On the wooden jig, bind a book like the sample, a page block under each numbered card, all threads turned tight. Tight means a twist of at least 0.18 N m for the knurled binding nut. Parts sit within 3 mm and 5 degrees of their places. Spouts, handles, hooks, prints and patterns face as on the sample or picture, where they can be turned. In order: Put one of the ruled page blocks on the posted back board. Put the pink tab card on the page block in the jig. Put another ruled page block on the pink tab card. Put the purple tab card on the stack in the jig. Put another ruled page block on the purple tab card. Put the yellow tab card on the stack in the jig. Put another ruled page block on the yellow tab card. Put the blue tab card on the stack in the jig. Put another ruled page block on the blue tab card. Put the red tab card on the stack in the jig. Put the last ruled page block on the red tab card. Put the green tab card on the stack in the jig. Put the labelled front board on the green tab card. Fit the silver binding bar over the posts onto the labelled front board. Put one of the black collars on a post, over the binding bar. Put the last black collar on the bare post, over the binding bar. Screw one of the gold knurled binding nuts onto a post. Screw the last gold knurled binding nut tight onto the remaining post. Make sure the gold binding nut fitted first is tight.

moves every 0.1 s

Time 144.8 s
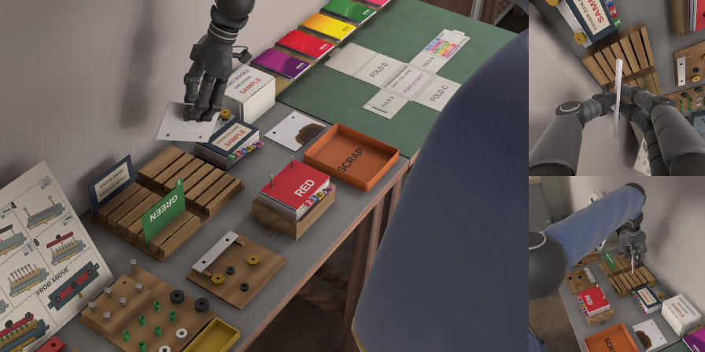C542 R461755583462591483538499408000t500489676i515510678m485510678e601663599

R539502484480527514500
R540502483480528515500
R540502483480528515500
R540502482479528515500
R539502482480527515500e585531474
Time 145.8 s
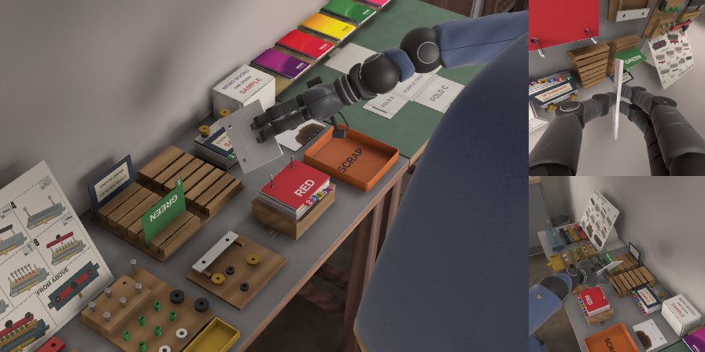C542 R499755568413549498466436431000t500489676i515510678m485510678e681694580

R533504483483525514500
R531507483483525513500
R530508483483525513500
R527510485483526513500e519528472
R523513487483527514500e509538471
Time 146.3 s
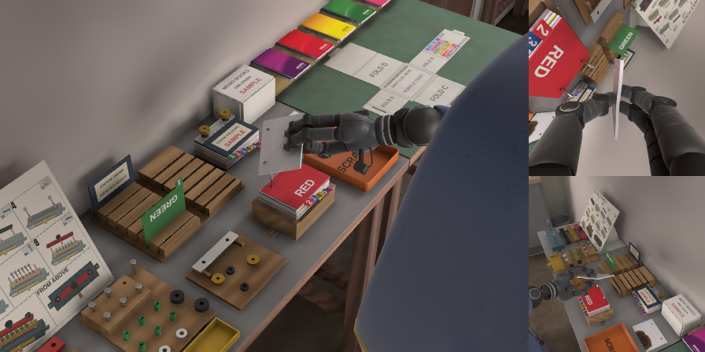C542 R514758561409533525461413472000t500489676i515510678m485510678e697704566

R519516488483528514500
R513519491483527513500
R507520493485524512500
R502519495489518509500
R500517497493512505500
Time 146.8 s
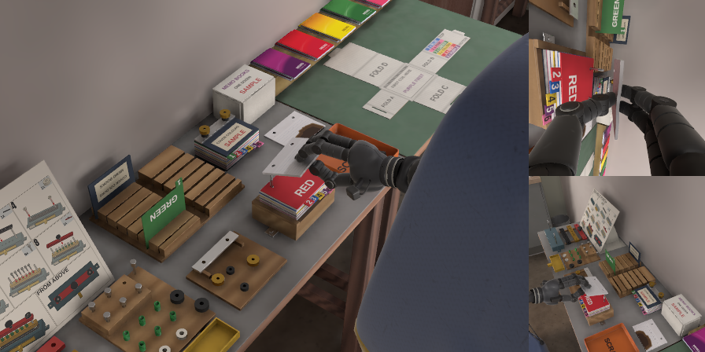C542 R521766558419526552476404511000t500489676i515510678m485510678e693730550

R500511498497507503500
R500507498499503501500
hold
hold
R500500498
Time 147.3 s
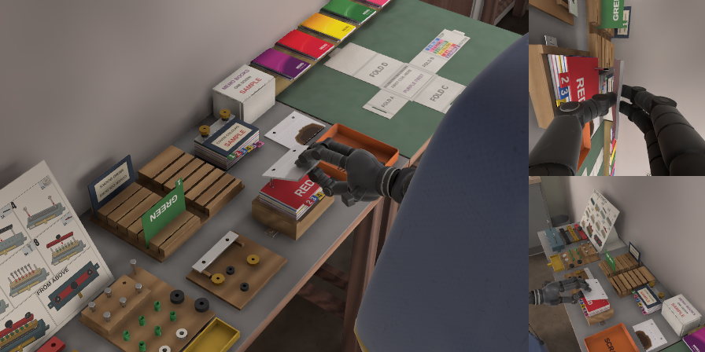C542 R521770559421526556479403516000t500489676i515510678m485510678e691735547

hold
hold
hold
hold
R498500499501500500500
R497502499501500501500
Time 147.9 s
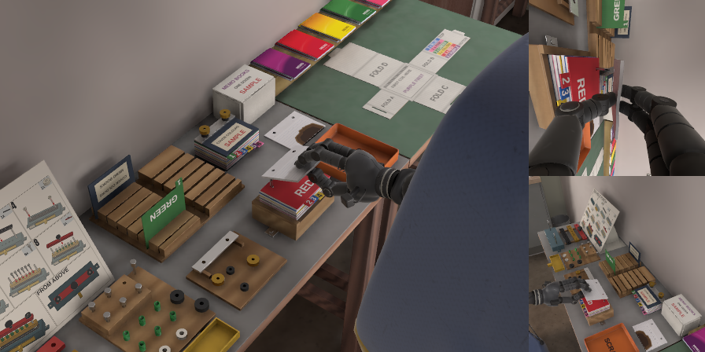C542 R520770559421526556479403515000t500489676i515510678m485510678e691735547

R497504499501501501500
R498504499501501501500
R499506499e499500502
R500508499
R500508499
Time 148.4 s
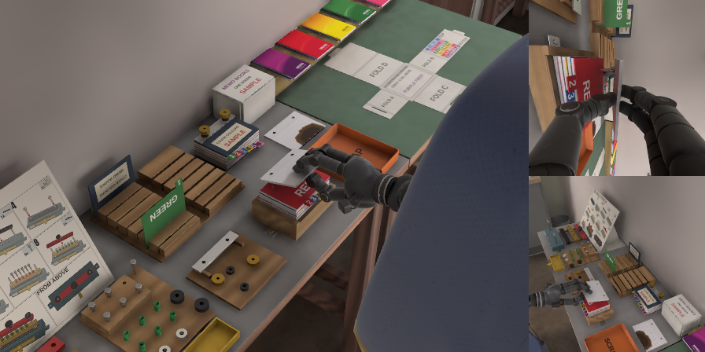C542 R520774559421524557481403515000t500489676i515510678m485510678e689737546

R499507499
R499506499498500497500
R499506499496500494500
R499503500497500495500
hold
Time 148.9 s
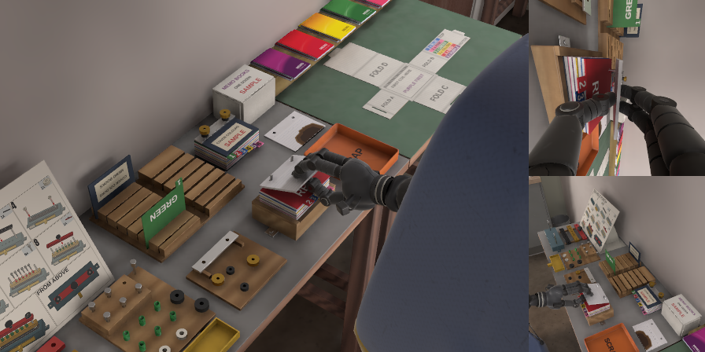C542 R519778559423531556475405518000t500489676i515510678m485510678e689737547

hold
hold
R499500499t500520490i500483492m500482492
Rt500507497i500494498m500494498
R499500498t500499500i500501500m500501500
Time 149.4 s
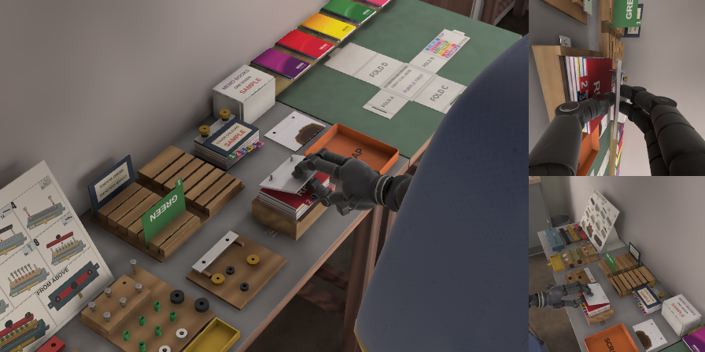C542 R519778559423531556475405518000t500488676i515510678m485510678e689737547

Rt500498500i500502500m500502500
Rt500497500i500503500m500503500
Rt500497500i500504500m500504500
Rt500497500
hold
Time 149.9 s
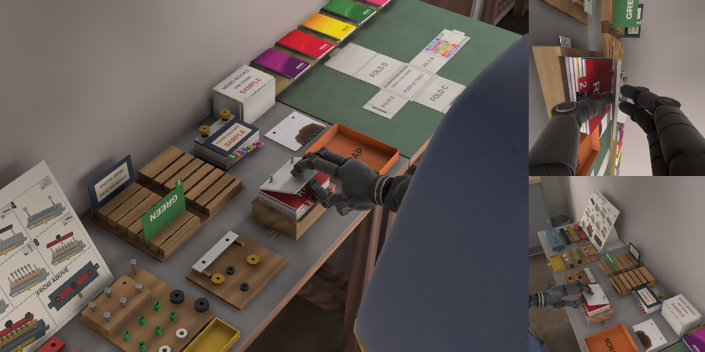C542 R519778559423531556475405518009t500483676i515515678m485515678e689737547

hold
hold
R502499497
R505500495t500500499
R511501491
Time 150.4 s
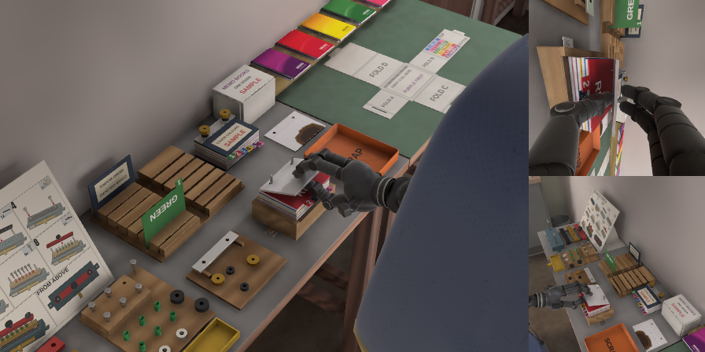C542 R521778558423531556475405518010t500483676i515516678m485516679e689737546

R515501488
R518501485500500500500
R519501484e515491497
R516497487502497499500e515485502
R512493491503494498500t500500501m500501500
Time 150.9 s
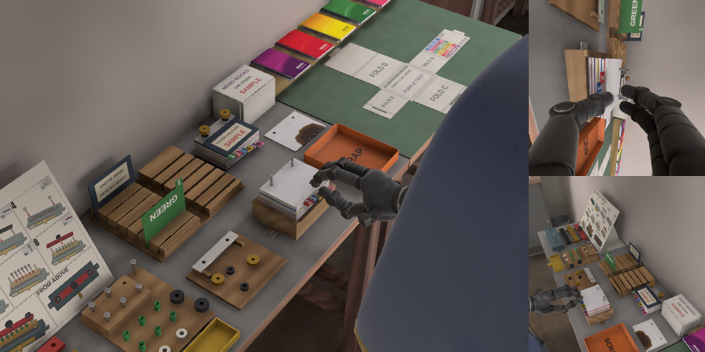C542 R530778552422531554474405516010t500483675i515516678m485516678e696733544

R506486496507488495500i500501500
R502479499511482492500
R495476500514476490500t500499501
R490477500515472489500t500499500
R483479500516471488500
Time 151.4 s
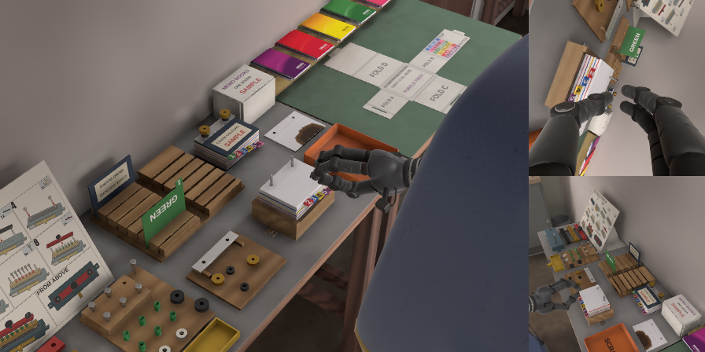C542 R528769551411534531460410483012t500482677i515516678m485516679e704711556

R476484499515472488500
R470488498515472488500
R467491499515472488500
R464494499515473488500
R461497499515473488500
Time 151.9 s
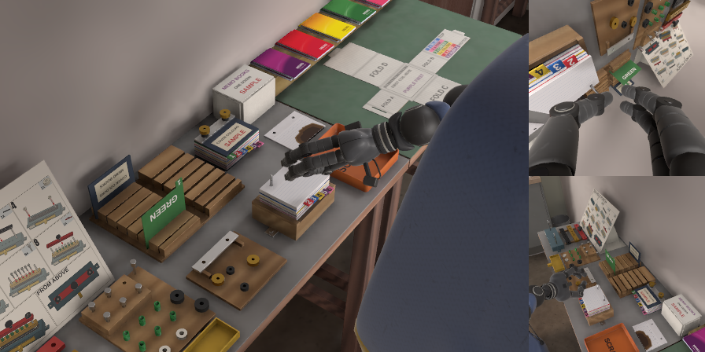C542 R511765549412548500462429440012t500482676i515517678m485516679e694700570

R459497498515473488500
R459496498515473487500
R459496497515473487500
R458496497515473487500
R457496497516473487500
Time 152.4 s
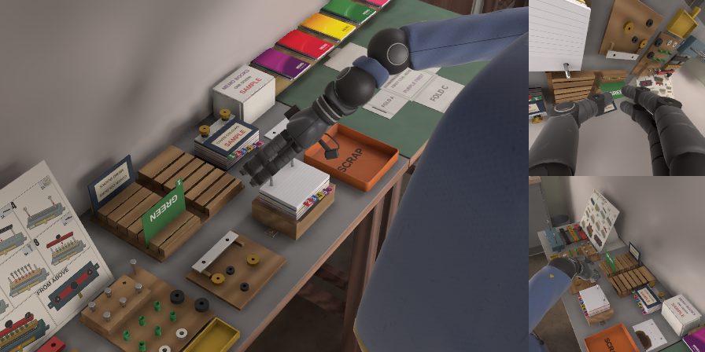C542 R491765548429567478486456411012t500482676i515517678m485516679e662698586

R456496496517472487500e409477529
R456496495516472487500e405472524
R457496495516473487500e405469517
R458496495516474488500e404467510
R459497495516475488500
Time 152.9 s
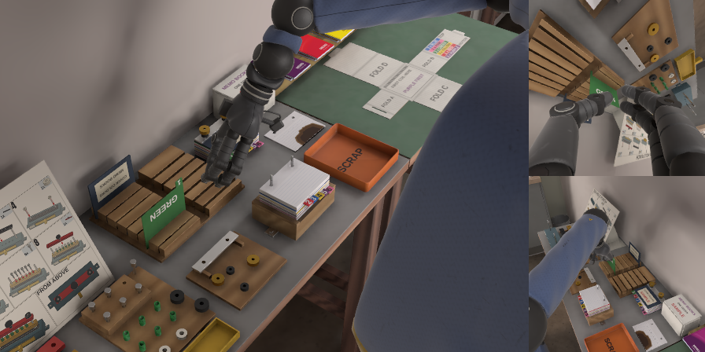C542 R470765546458586472526482405012t500482676i515517678m485516679e615684596

R460497495516475488500
R461497495515476489500
R462497494515476489500
R464499494516475489500
R465500494516475489500
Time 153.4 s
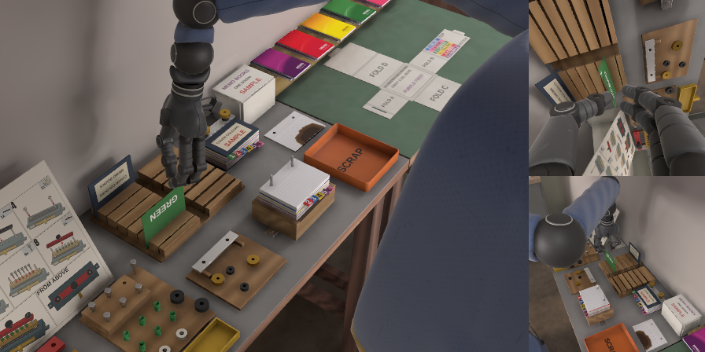C542 R451765544486598485563497423012t500482676i515517678m485516679e570667589

R471504494515477490500e423462467
R479509494513480491500e433454467
R489512497510486494500e453460474
R497513498506492497500e472476484
R500510499503496499500e487490491
